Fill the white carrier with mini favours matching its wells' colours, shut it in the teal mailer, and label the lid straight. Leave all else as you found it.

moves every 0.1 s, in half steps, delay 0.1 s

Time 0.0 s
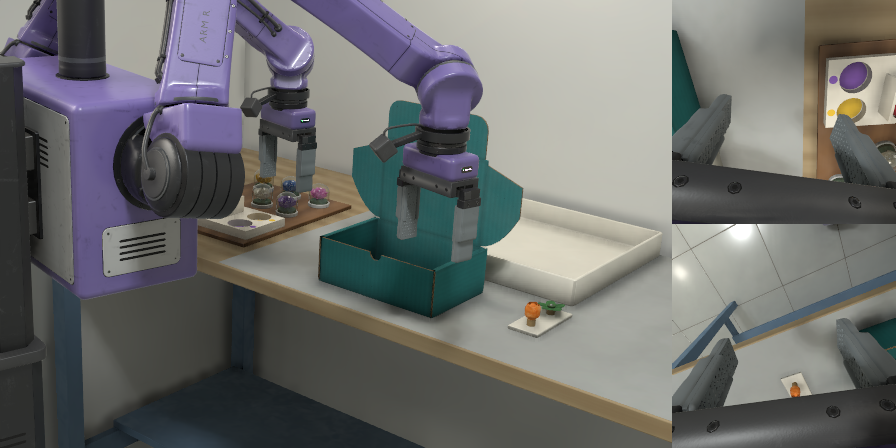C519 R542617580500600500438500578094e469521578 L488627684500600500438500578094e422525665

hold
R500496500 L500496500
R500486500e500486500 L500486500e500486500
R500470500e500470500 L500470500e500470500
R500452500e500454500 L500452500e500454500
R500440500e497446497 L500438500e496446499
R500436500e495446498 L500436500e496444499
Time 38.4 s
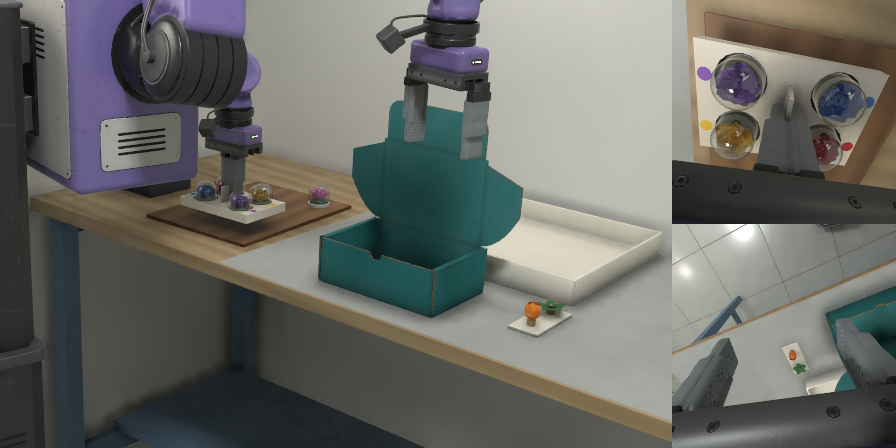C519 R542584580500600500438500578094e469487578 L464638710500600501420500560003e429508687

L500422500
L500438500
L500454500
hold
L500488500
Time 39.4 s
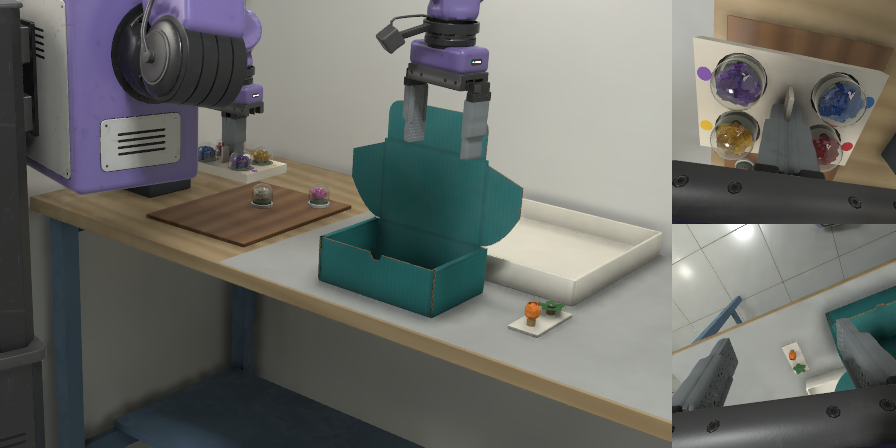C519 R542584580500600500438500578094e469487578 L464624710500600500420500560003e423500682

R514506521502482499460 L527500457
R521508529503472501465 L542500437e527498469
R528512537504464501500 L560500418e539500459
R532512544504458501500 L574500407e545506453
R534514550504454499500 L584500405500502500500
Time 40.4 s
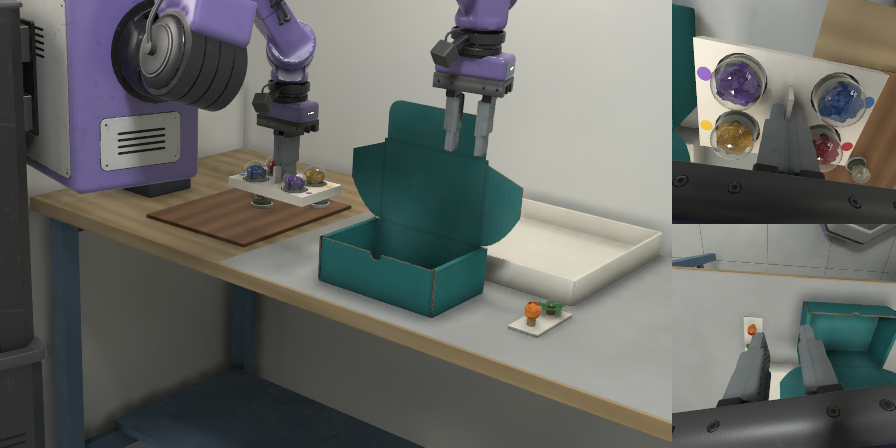C519 R553588597498600505406497534030e485489576 L492624677499600501420499560003e440505664

R535514551504452499500 L596500410e537542502
R533514552504452499500 L595500412e538548506
R533514552506452500500 L595500412500502500500e541556507
R532514550506454500500 L594500410e542564506
R533512548506454500500 L594500410e546574503
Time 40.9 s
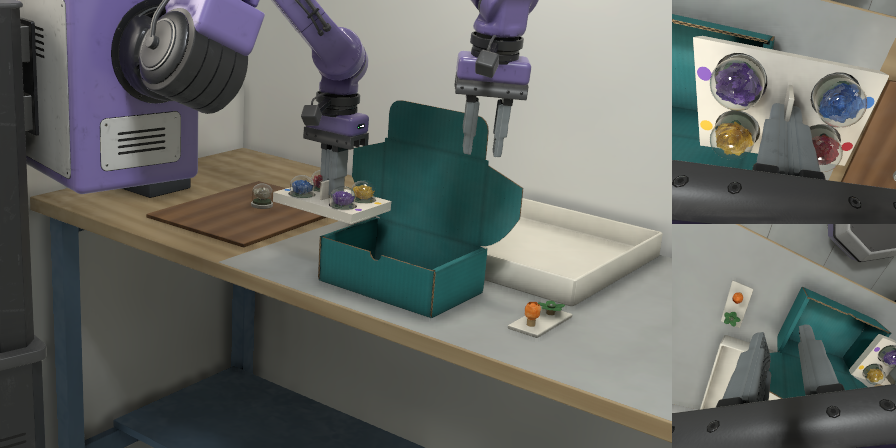C519 R560591608496600507400496500030e495493577 L512624659499600500421499562003e449515664

R532512550504454499500 L594498410e546582497
R532512550504454499500 L586500419e542584492
R533514552504452499500 L577500429e537582485
R532514550504452501500 L558500446499502498500e528566484
R532514550506454500500 L540500463e518548485
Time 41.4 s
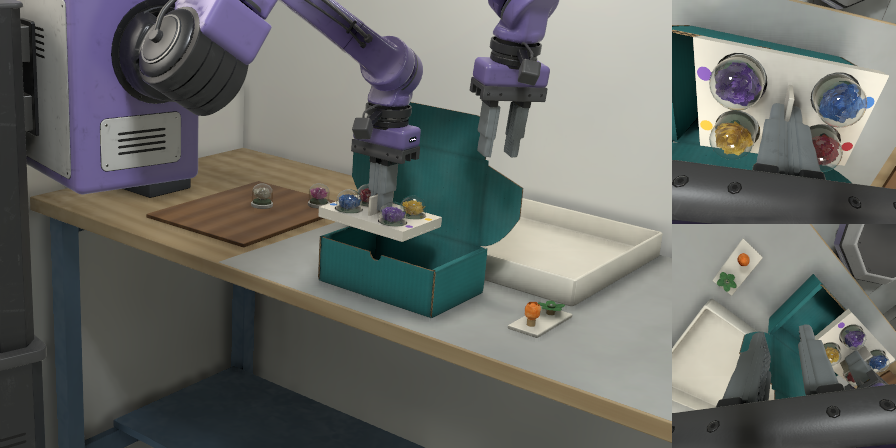C519 R567594618494599508406497466030e505500579 L530624642499600500421499562003e458532662

R532512548506454500500 L521498480e511526490
R532512548506454498500
R532512550504454499500
R532512548504454499500
R529512547504456501500
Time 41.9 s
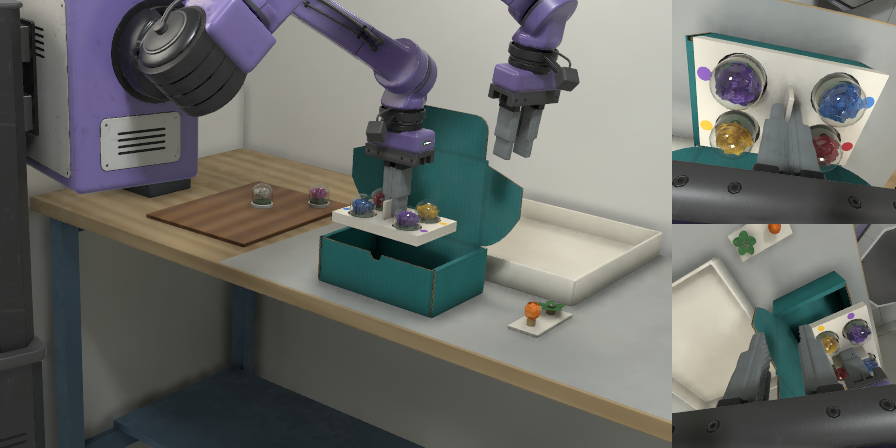C519 R573597628491599509421498439030e513507580 L532624640499600500422499562003e459536661

R526512540504462501500 L500500500
R519508530504472499500
R514504521504482499500
R506502513502490499500
R502500506
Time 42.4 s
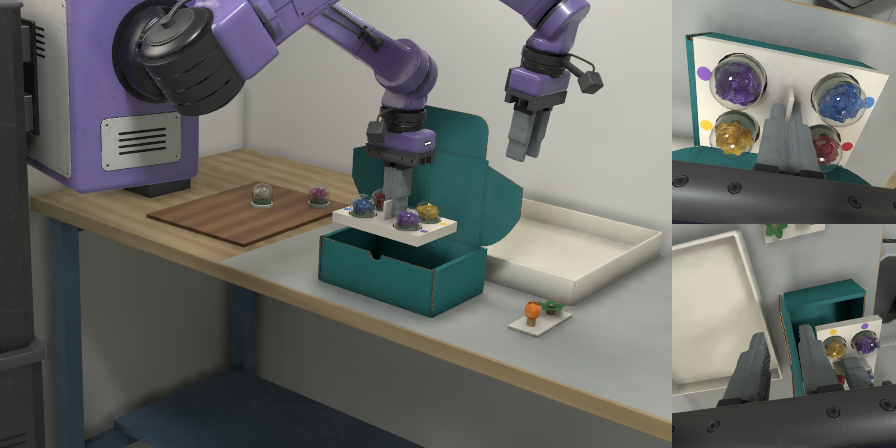C519 R578599635489599509437500422030e520517583 L533624640499600500422499562003e459536661

hold
hold
L507504508
L512512517e505526509
L519528525e506546513
L521544529499500498500e510562518
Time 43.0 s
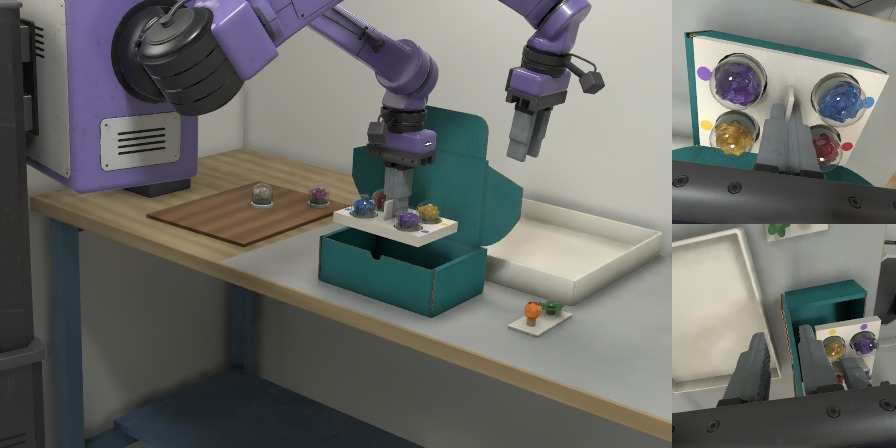C519 R578599635489599509438500422030e520517584 L534625641499600500422499562003e459539662

L518564521e508572512
L510578511e504578511
L503584503e506574500
L500582500e502570495
L499570498e503564490
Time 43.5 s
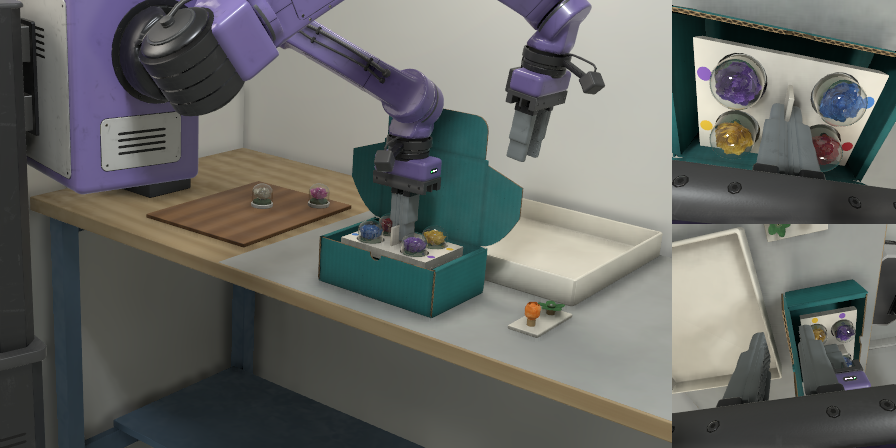C519 R578599635489599509438500422030e520518584 L536638645500600500422500562003e461552663

L499556498e499552492
L499538498
L500526500
L500514500
L498506501500500500515
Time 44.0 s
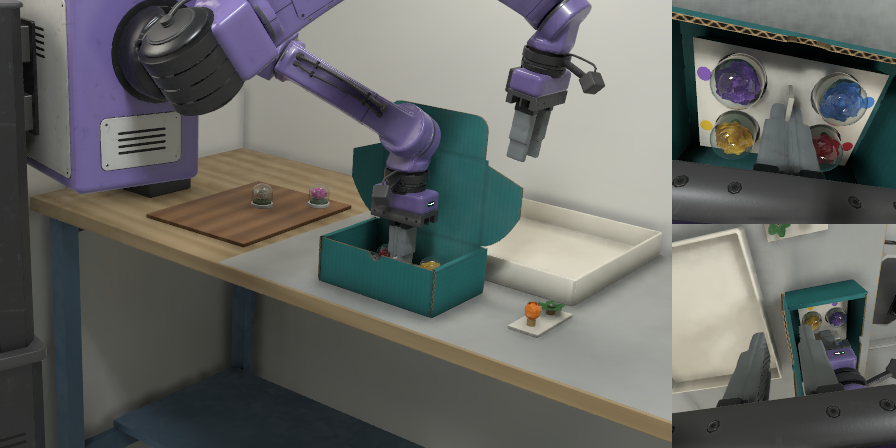C519 R578599635489599509438500422030e520518584 L537650644500600500422500562003e461563661

L498502501
hold
hold
L500500500
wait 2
L499490498
L499476498
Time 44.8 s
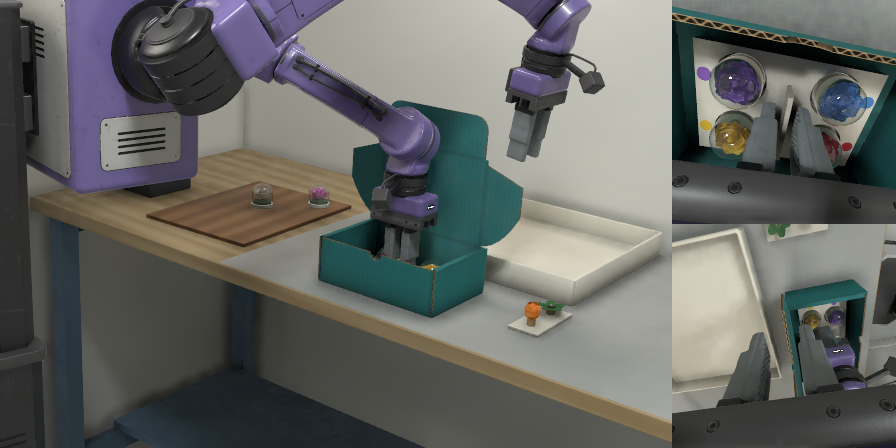C519 R578599635489599509438500422030e520518584 L536650644500600500422500562018e461563661

L497452499
L496432499
L492416501501506497500
L484410503501512497512
L476414510502524493500e477418555
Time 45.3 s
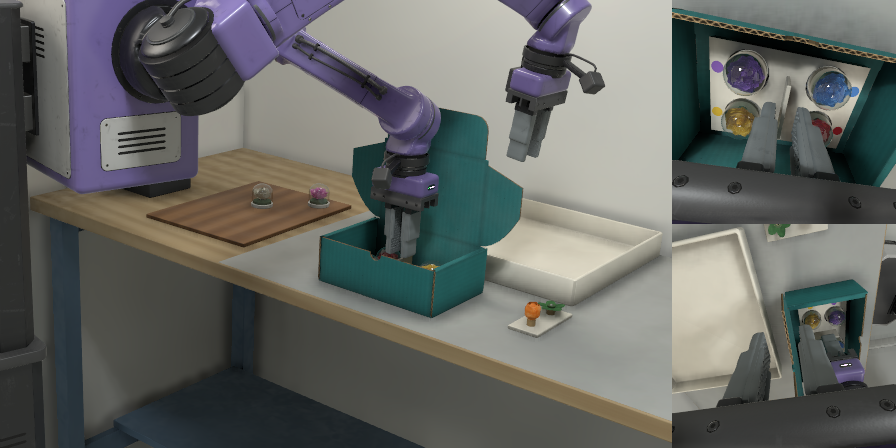C519 R578599635489599509438500422030e520518584 L536641644501600500422500563018e460554665

L467422516502532493500e469428564
L462430519501540489500e461432571
L457436523501544489500
L455440524501546489500
L455442524501548489500
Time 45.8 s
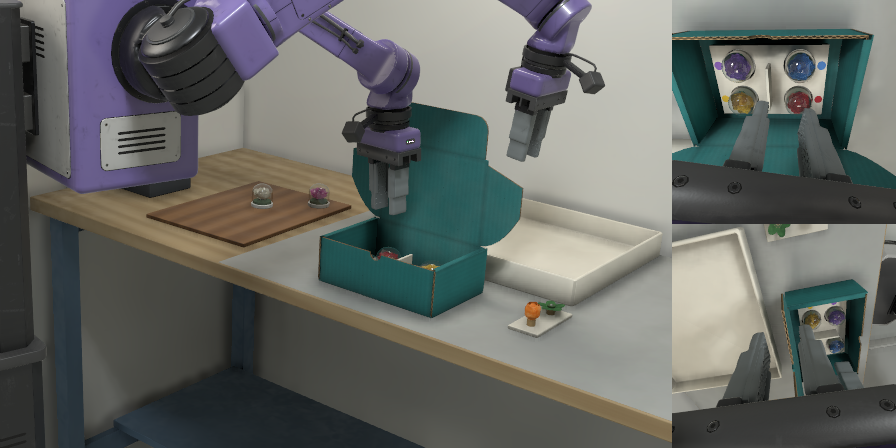C519 R578599635489599509438500422030e520517584 L529623648508600500441505581030e452535680

L455442524501548489500
L455442524500548487500
L455442524502546487500e437472562
L455442524502546487500
L455442524502546489500
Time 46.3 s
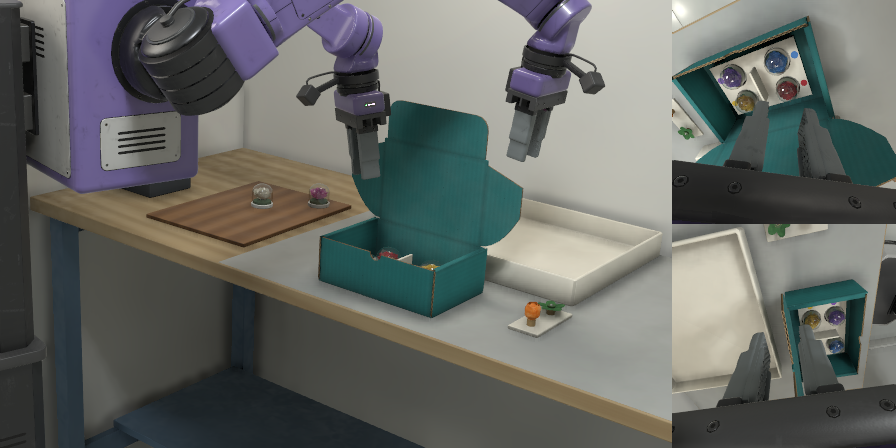C519 R578599635489599509438500422030e520518584 L519611653517598497473508596030e439527693

L459444527502548489500
L467452533502548489500
L476462542501548489500e442516552
L489476553501546489500e449530549
L499486564501546489500e454538545
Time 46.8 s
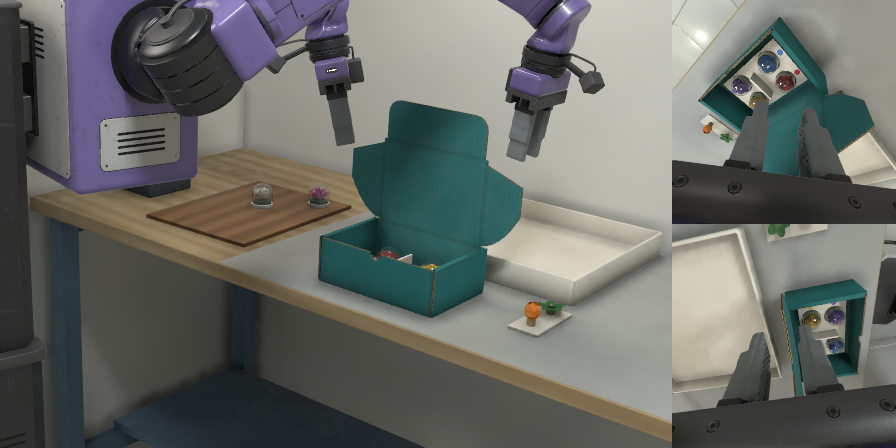C519 R578599635489599509437500422030e520518584 L512601658524597492504507600030e428526702

L505496570502546487500e462542538
L511498575502548487500e466546535
L511500575502548487500e469550532
L511498575502546487500
L510500571502542489500
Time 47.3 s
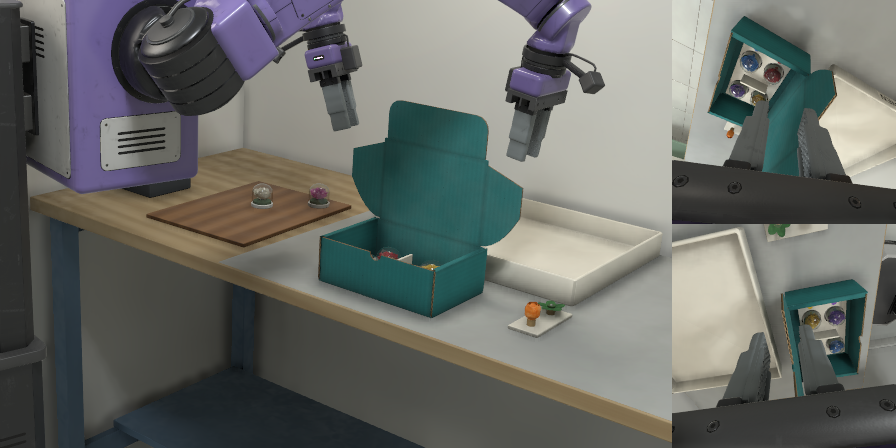C519 R578599635489599509438500422030e520517584 L513599674528594482542505591030e419537712

L509500563502538489500
L507500546502530493500
L504500530501520496500
L503498514501510497500
hold
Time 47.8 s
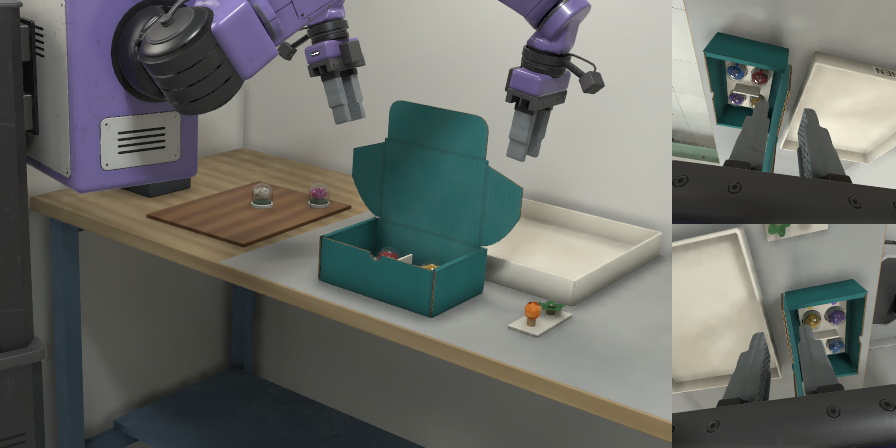C519 R578599635489599509438500422030e520517584 L515599685529593477561501579030e417542714

hold
L500500500
hold
hold
Le497518503
L499500498e498546507
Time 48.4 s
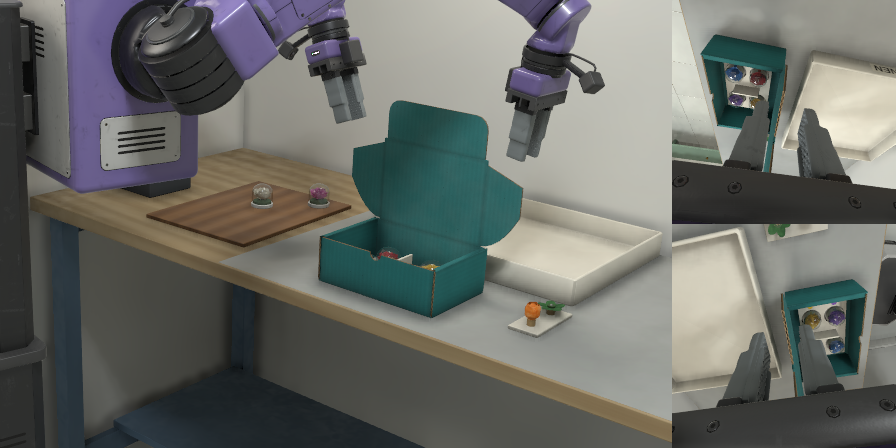C519 R578599635489599509438500422030e520518584 L515599685529593477562500578030e417542714

Le503572508
Re501500502 Le502584506
Re501500502 Le504588501
Le506592494
Le511588488
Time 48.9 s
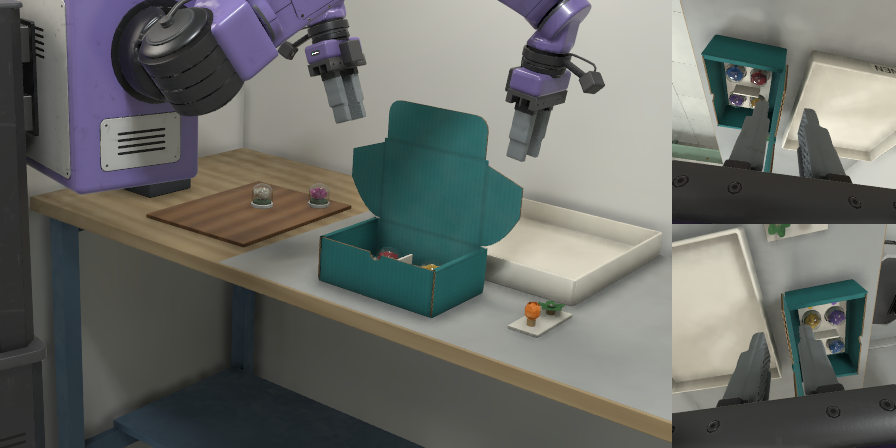C519 R578599635489599509437500422030e520518584 L515599685529593477562500578030e417559714

Le514592480
Le517588475
Le521588468
Le524584460
Le528584452
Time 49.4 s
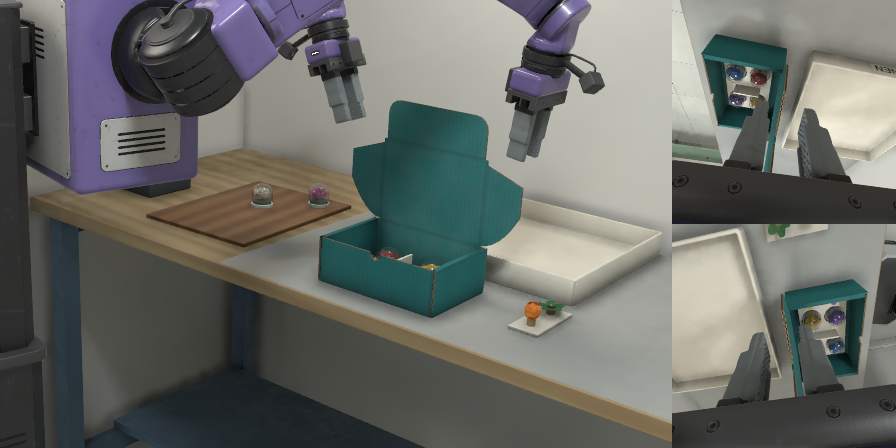C519 R578599635489599509437500422030e520518584 L515599685529593477562500578030e420573711

Le528576448
L500500500
L500500500500500500500
hold
hold
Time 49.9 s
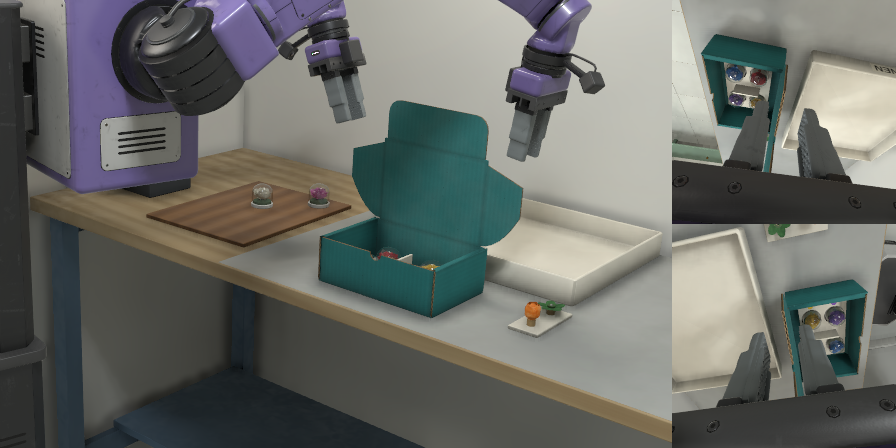C519 R578599635489599509438500422030e520517584 L515599686529593476562500578030e424587702

hold
hold
Re514504478
Re527508461
R500500500e539516446
Re540522444
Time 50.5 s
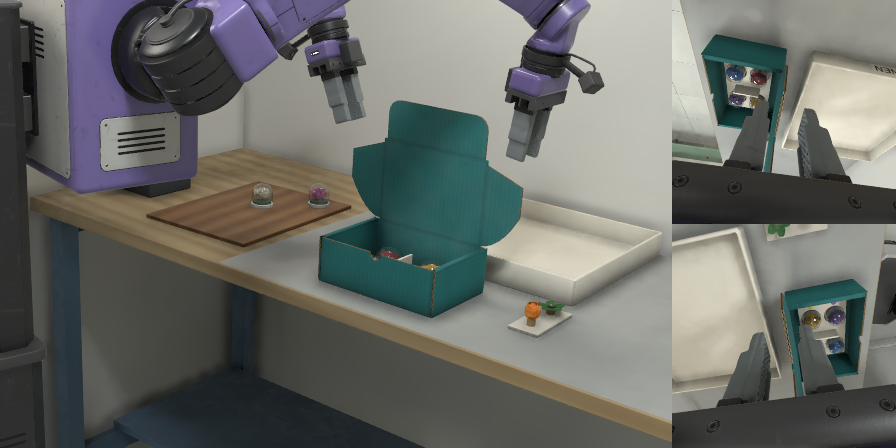C519 R578599635489599509438500422030e523519579 L515599686529593476562500578030e424587702

Re539528446
Re535532450
Re535538454
Re534542457
Re531548460
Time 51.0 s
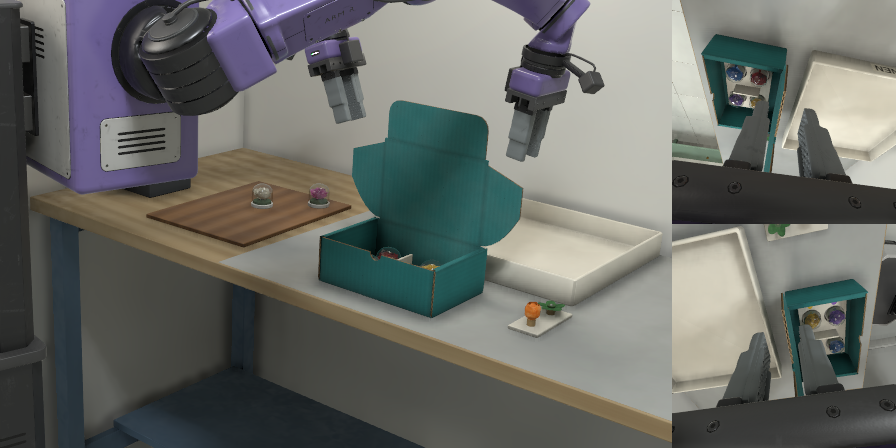C519 R578599635489599509438500422030e531525568 L515599685529593476562500578030e424587702

Re528550465
Re525554468
Re524560473
Re520558478
Re517562481 L500500500
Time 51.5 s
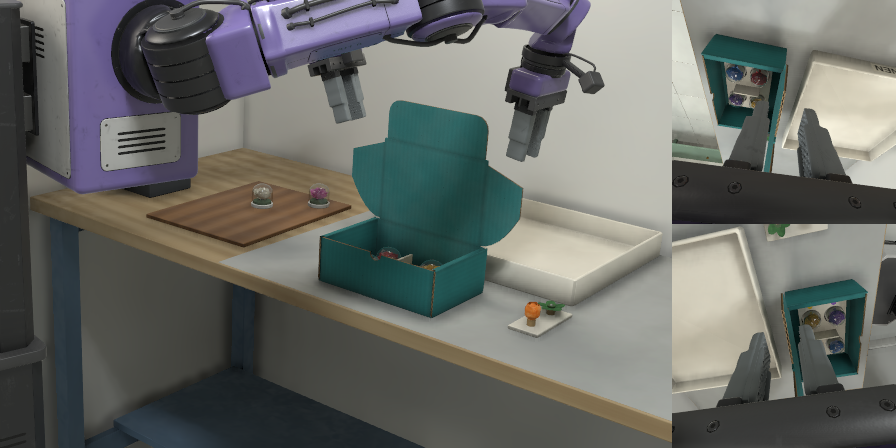C519 R578599635489599509438500422030e536537562 L515599685529593476562500578030e424587702

Re514564487
Re513566494
Re506556494
hold
hold
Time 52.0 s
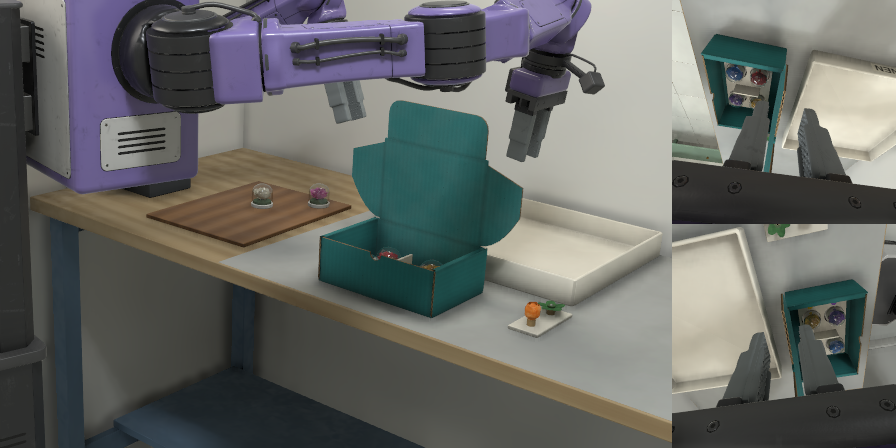C519 R578599635489599509437500422030e538549560 L515599685529593477562500578030e424587702

hold
hold
R498510501 L503510497
R496524501e501516497 L506522494
R492542503e503524497 L511538490500502500500e495506498
R493552505e502528495 L513548489e494502500
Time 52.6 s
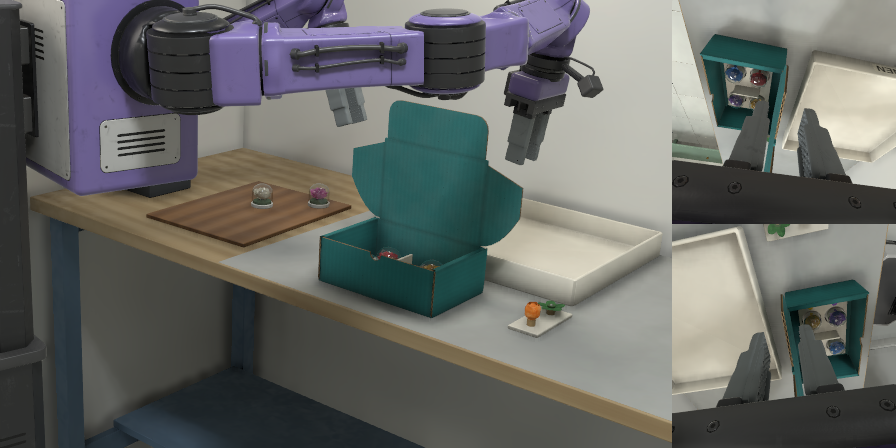C519 R578602635489599509437500422030e538551560 L516602684529593476562500578030e425588702

R493556505e501526497 L515554488e491498505
R494554506 L515552488e493498505
R493546505 L513542489e496496506
R495536504 L510530492e498494505
R496520501 L505518496
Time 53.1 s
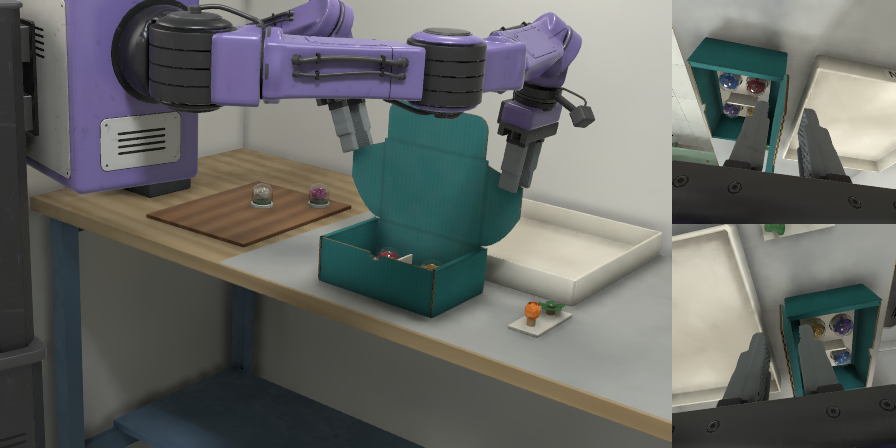C519 R576612636489599509437500422030e539556560 L519612682529593476563500578030e424587703

L501510497
hold
R500500500500500500492 L499500498500500500492
hold
R500500500500500500492 L500498500500500500492
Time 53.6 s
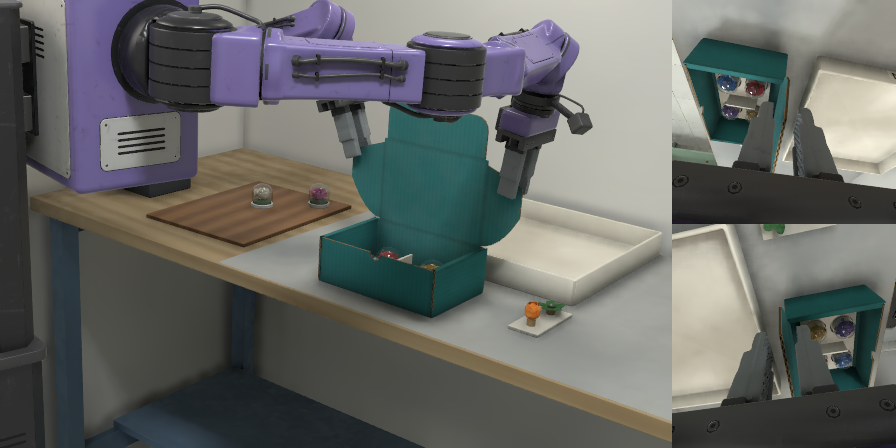C519 R576614636489599509438500422022e539556560 L519613682529593476563500578022e423587703

R500500500500500500492
R500500500500500500493 L500500500500500500494
R500500500500500500494
L500500500500500500497
R500500500500500500497
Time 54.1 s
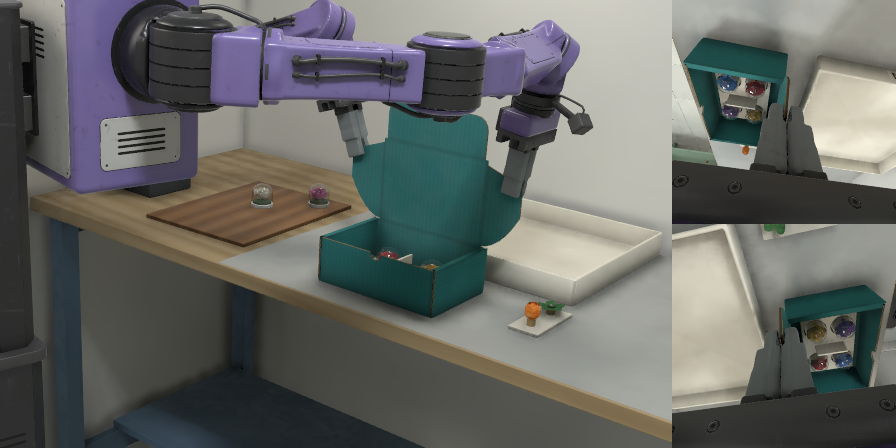C519 R576614636489599509438500422005e539556560 L519613682529593476563500578002e423587703

hold
hold
L500500500500500500497
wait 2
R497500499500504500500 L497500499500494500500
R496500495500512500500 L496500495500488500500e491492510
R491500493500524500500 L495500491500476500500
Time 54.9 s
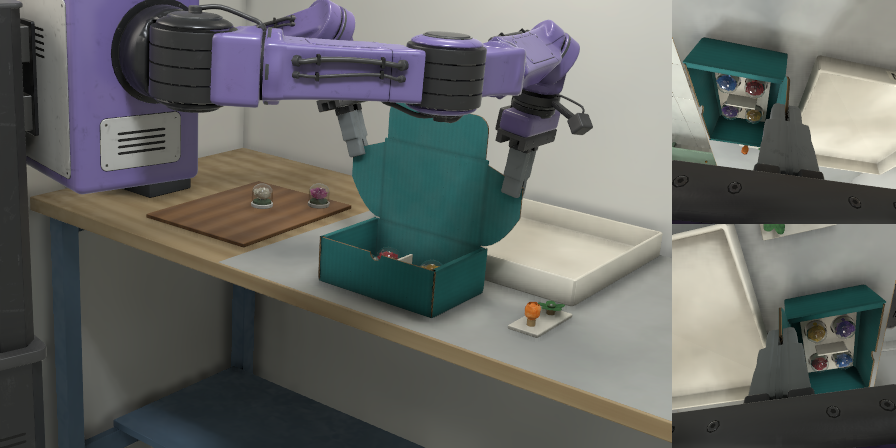C519 R576614636489599509436500423002e539556559 L519613682530593477561500579002e423587703

R488500489500534500500 L492500488500466500500
R485500488500542500500 L490500484500458500500
R485500488500544500500 L492500482500456500500
R483500489500546500500 L493500481500454500500
R484500491500548500500e502498470 L493500481500452500500
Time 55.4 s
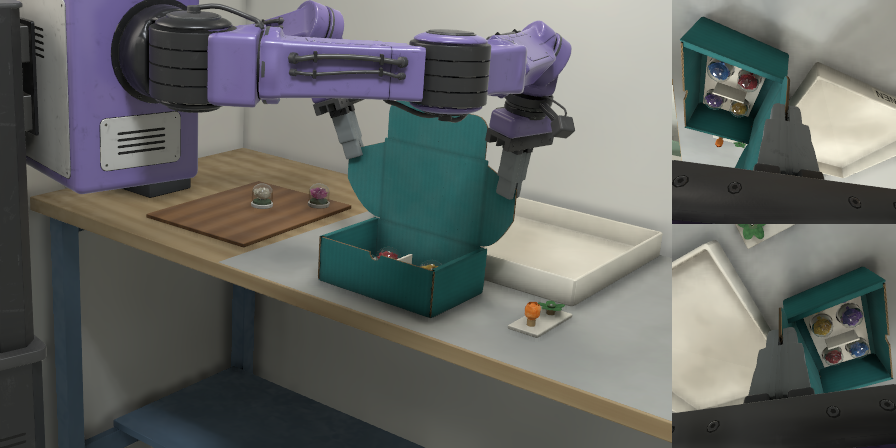C519 R573614634492599512417500444002e539554553 L517613679535593487536499593002e420585706

R482500491500548500500 L495500479500452500500
R481500494498548501500 L497500478498452501500
R481498494498548501500 L498500477498454501500e513496495
R481498494498548501500 L499500479498454501500e518496492
R480500496500548500500 L501500478500454500500e522496490
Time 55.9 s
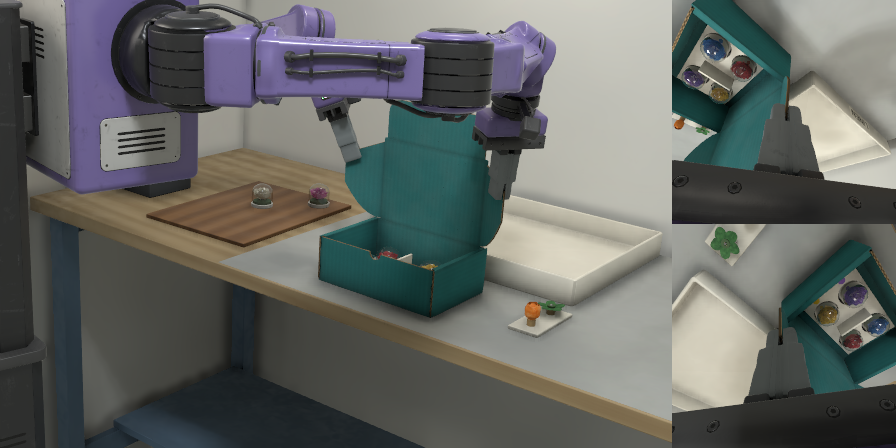C519 R570614632497599514403500476002e539553547 L516613674538593499502500600002e421584706

R480500496500546500500 L501500478500452500500e526492489
R480500498500546500500 L503500478500452500500e530490488
R481498500498546501500 L505500479500454500500e535490484
R480498503498548501500 L506500481500454500500e535488484
R480500503500548500500 L508500480500454500500e536488481
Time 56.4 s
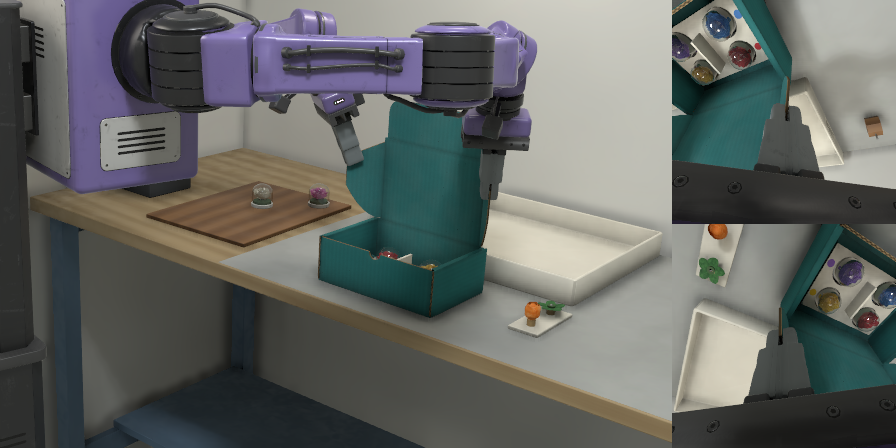C519 R566614632502599514401501510002e539551545 L517613670536593513467500595002e427582703

R480500505500548500500 L508500480500454500500e538486481
R480500505501548502500 L511500482500454500500e539484478
R481500507501546502500 L511500482498454501500e540484476
R482500508501546502500 L513500483498454501500e540480476
R482500508500546500500 L513500483499454498500e540482474
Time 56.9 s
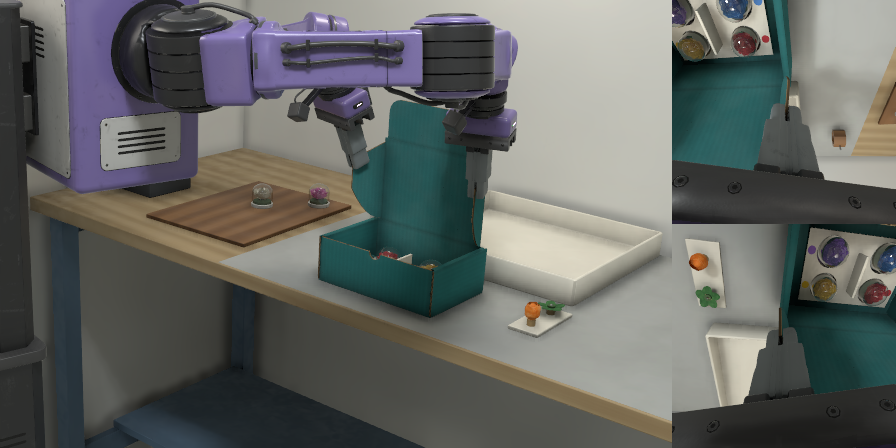C519 R562614633506599513410500544002e539548545 L519613666529593524438500578002e435579699

R481502507502544499500 L511502483501456497500e536484475
R481506500509536495500 L504506482507464491500e526492478
R480510492517526488500 L497512480516474486500e516500484
R479518482525514481500 L489518474524486479500e507508489
R479522476530506477500 L482522472529494475500e503514490
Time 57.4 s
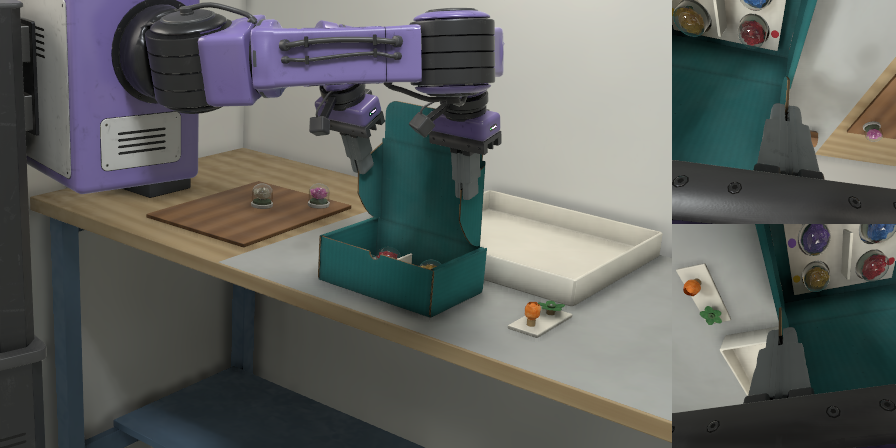C519 R558615633516597519423500564002e538548540 L520614663528588537420500560002e440577695

R478526474534502476500 L479528471533498474500
R478530474533500474500 L478530474535500473500
R479532476533500474500 L481534477537500472500e500532481
R481534477533500474500 L482534479536500470500e500540477
R482536479533500474500 L482536479536500470500e501542472
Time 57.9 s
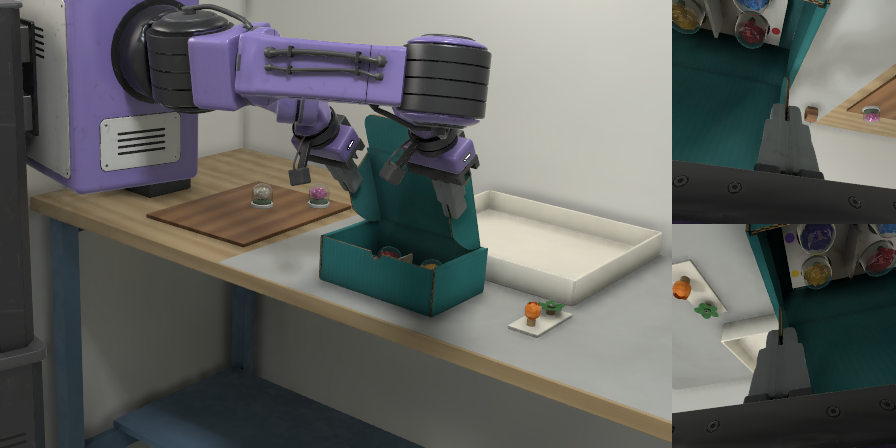C519 R554620628534585540424499565002e535552526 L516620658543571556420501560002e440580693

R485538480533500474500 L483536481534500471500e505536471
R485538482533500474500 L486536484535500473500e503536467
R488538483532500476500 L488536485533500474500e498544465
R490530489525500481500 L492530488526500478500e493546468
R493524492517500488500 L493520492520500485500e491540475
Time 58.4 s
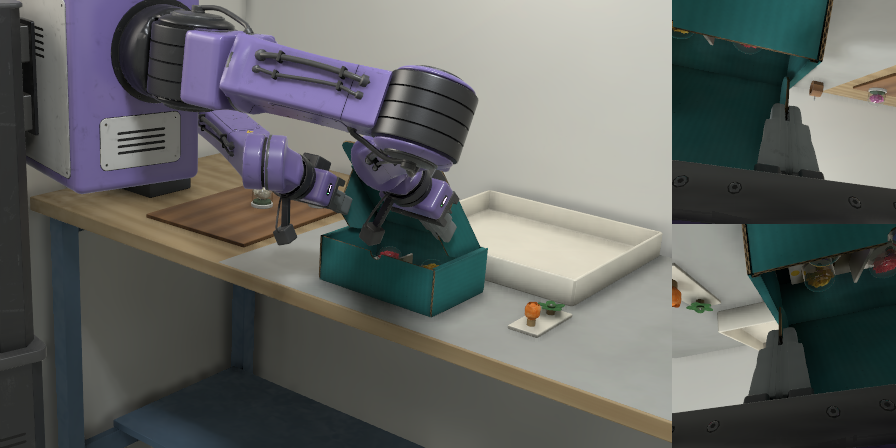C519 R551628624549562560424498565002e529561514 L513628653555543571421502561002e440590686

R494514496508500493500 L497510497512500492500e493524486
hold
hold
L500500500
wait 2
R500502500499500503518
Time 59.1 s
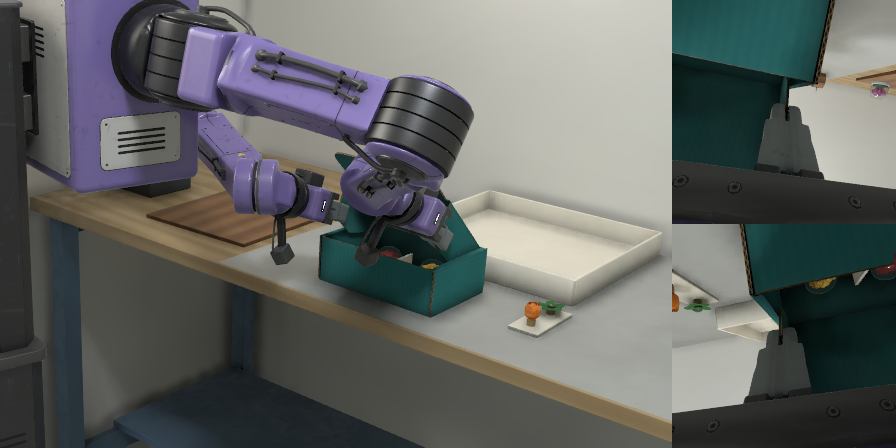C519 R550629624552558563424498565002e528562513 L512630653557538573421502561002e439593684

hold
hold
hold
R499496496
R493490492
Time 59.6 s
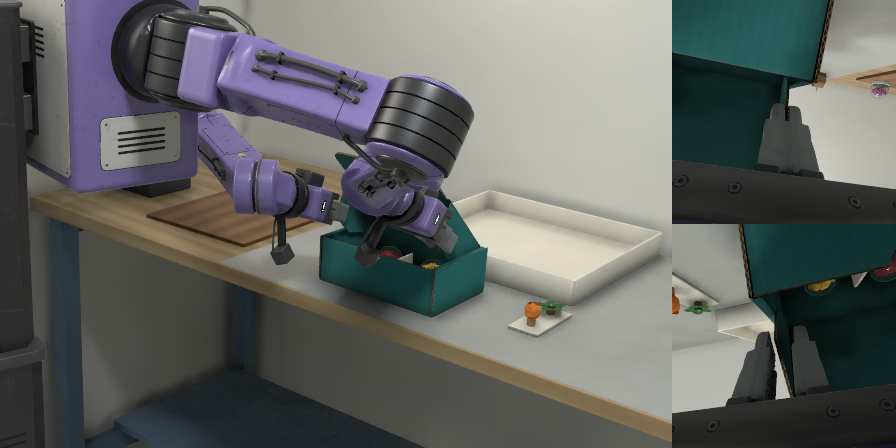C519 R550630624551559563424497565020e528562513 L513629653557538573421502561002e439593684

R491482480497498499500
R491474467495494498500
R503472459490486497500
R520472455484478497500
R534472463479470495500
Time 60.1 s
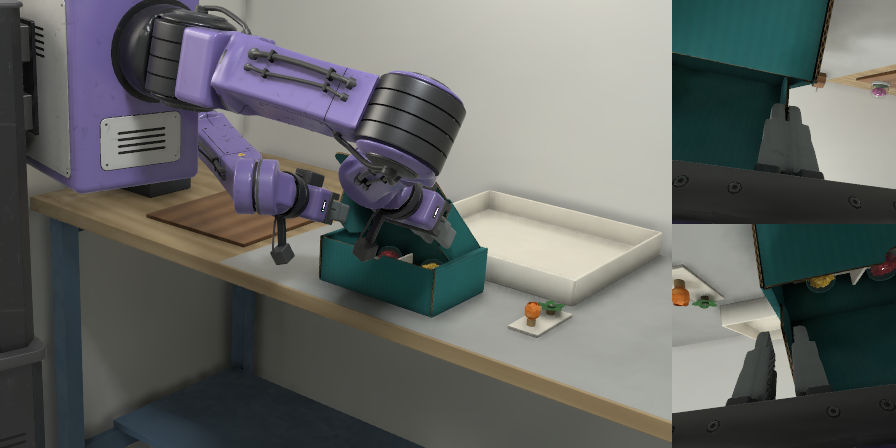C519 R549626618549560563421501561020e523559505 L513629653557538573421502561002e439593684

R538470476477466493500
R533466493474464492500
R528462503474462492500
R523460511472462493500
R521460512472462493500
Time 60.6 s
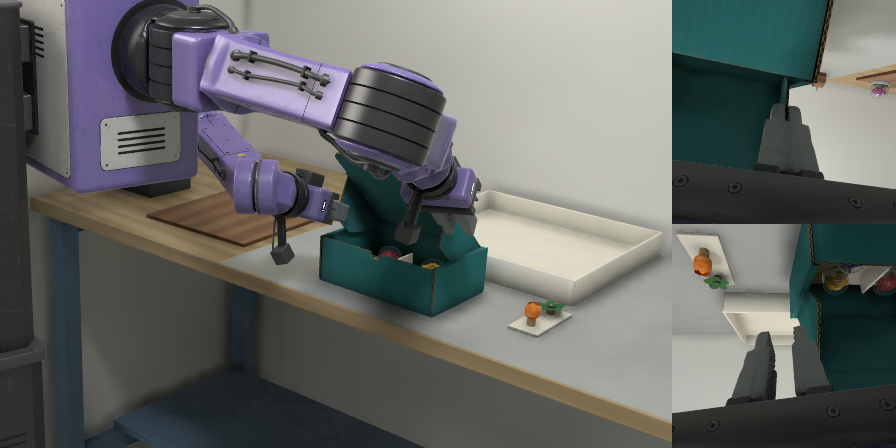C519 R556620614538568562410512542020e520557501 L513629653557538573421502561002e439593684

R519460512472462493500
R517460511473462495500
R509458514473462495526
R501460515473462495500
R493458517474462492500
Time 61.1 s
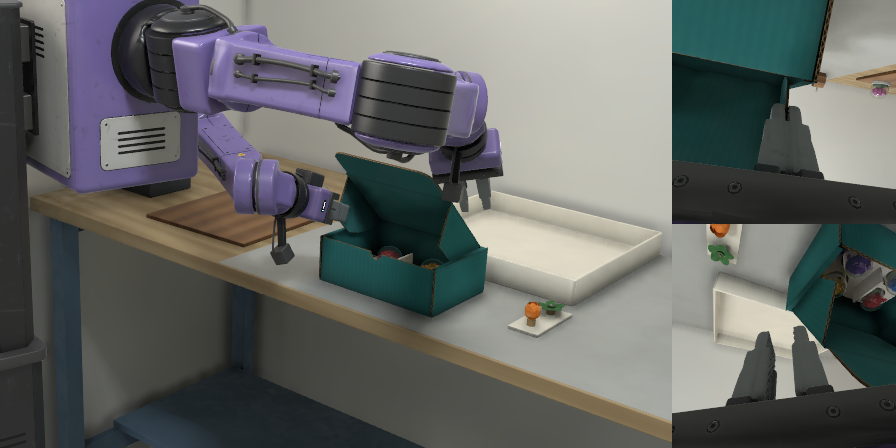C519 R560611617525579556403522512020e524554506 L513629653557538573421502561002e439593684

R487458517474462492500
R485458518474462492500
R485458518472462493500e526482544
R481462519472464493500
R476468523472464493500
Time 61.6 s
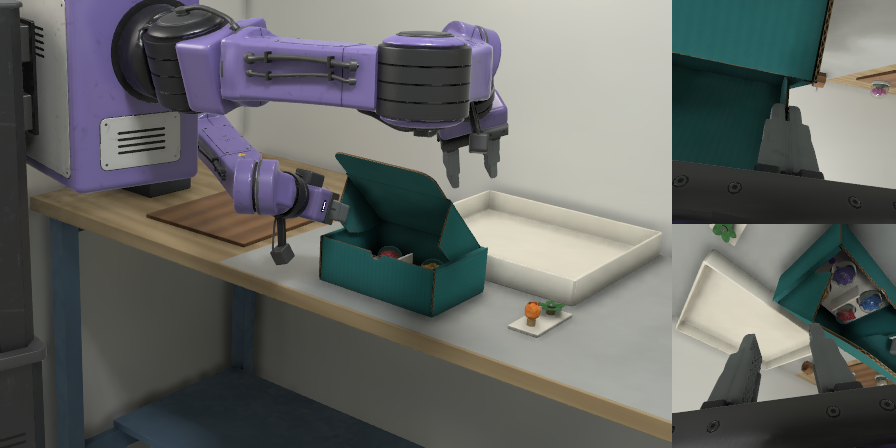C519 R558601621515588544406527477046e530549516 L513629653557538573421502561002e439593684

R466478531473464495500
R454490539473462495500
R442502547472462493500
R435510552474462492500
R432512553474464492500
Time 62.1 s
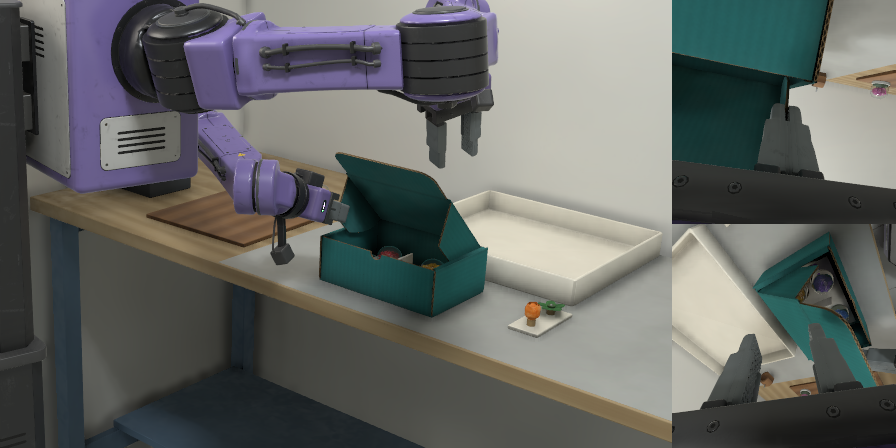C519 R549598628509595529418524448046e536543531 L513629653557538573421502561002e439593684

R432512553475464494500e515480598
R434516548477466493500e511486592
R439520538480470492500e506492578
R448526522487478492500
R458534502495486493500
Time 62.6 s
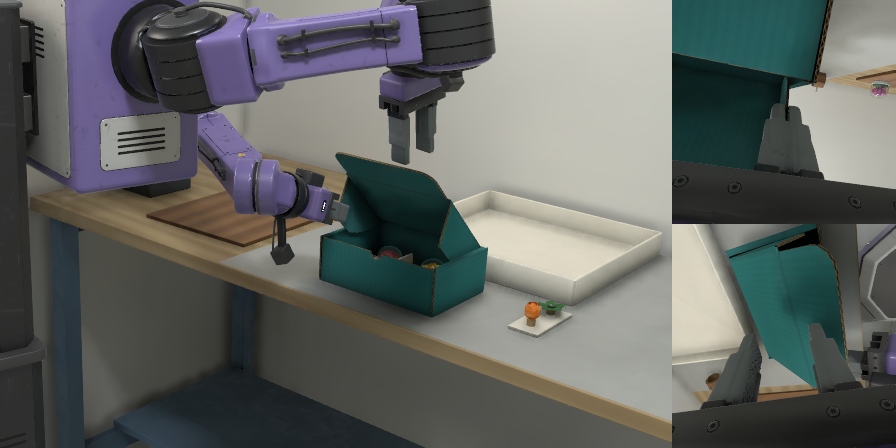C519 R535602638509599514435517426046e538540548 L513629653557538573421502561002e439593684

R471542489502492495500
R480546486507498495500
R489548487510500492500
R495548493515500488500
R499542498517500488500
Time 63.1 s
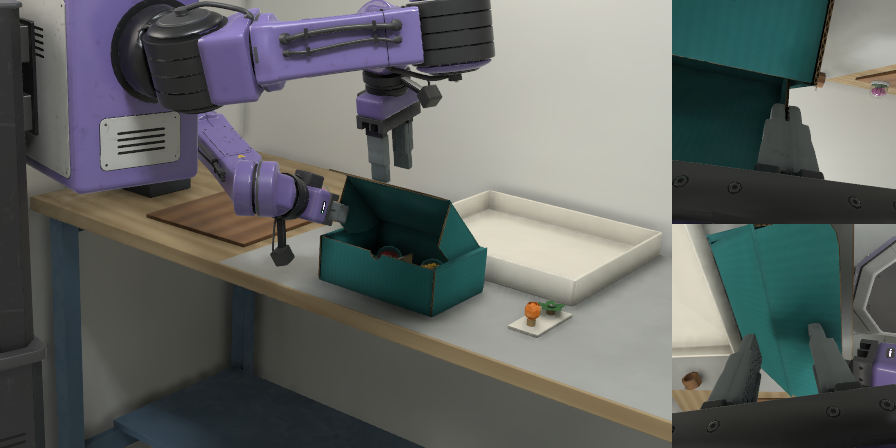C519 R530609637513598516439520423046e538542547 L512630653557537573420502561002e439593684

R500530500517500488500
R500518500
R498508501504500499500e501512496
R500500500495500504500
R500494500489500510500
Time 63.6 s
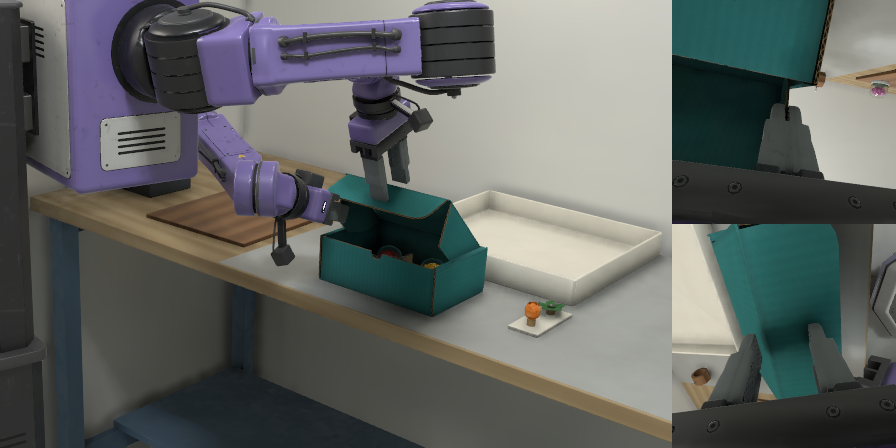C519 R530614636520595524441531425046e538546543 L512630653557537573420502561002e439594684

R501490502487502511500
R501490502489502510500
hold
R501496502497500503500
hold
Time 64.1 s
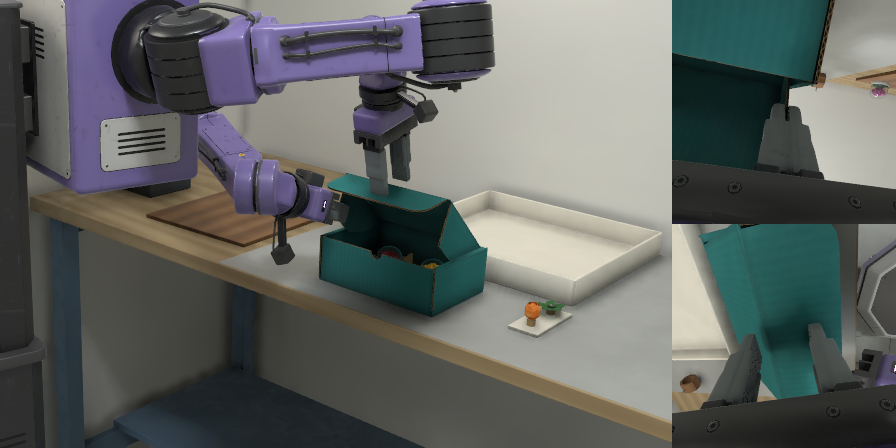C519 R530613637514598516439521423046e538544546 L513630653557538573421502561002e439593684

hold
hold
L499498498501500497514
hold
hold
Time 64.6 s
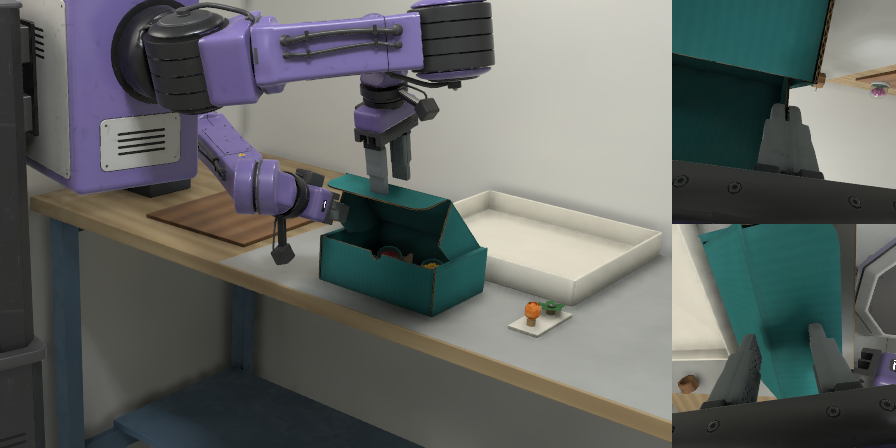C519 R530612637513598516439521423046e538544547 L513629653557538573421502561010e439593684

L500502500500500500500
L500500500
L494498496
L487492492e485522494
L471490495501496502500e466544493
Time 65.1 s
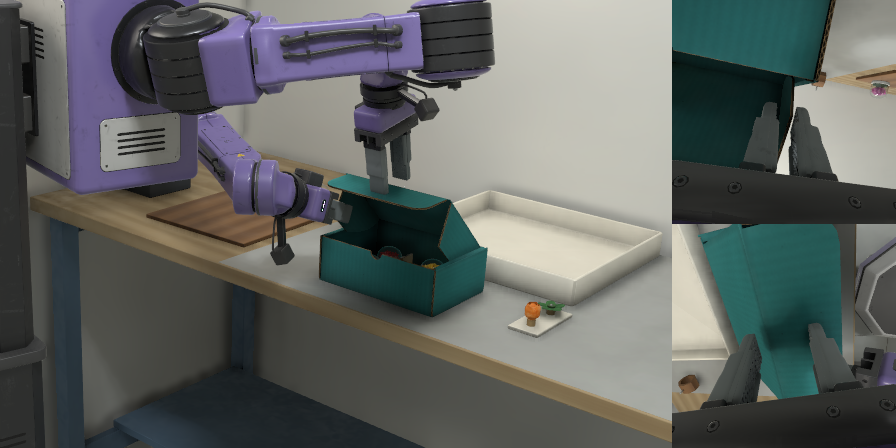C519 R530612637513598516439521423046e538544547 L512629652557537573421503561016e439595683

L456488509499494503500e446558497
L452490544498496507500e431542528
L458494576497504510500e432502566
L478498601497516516500e449442602
L499498602496528520484e464396616
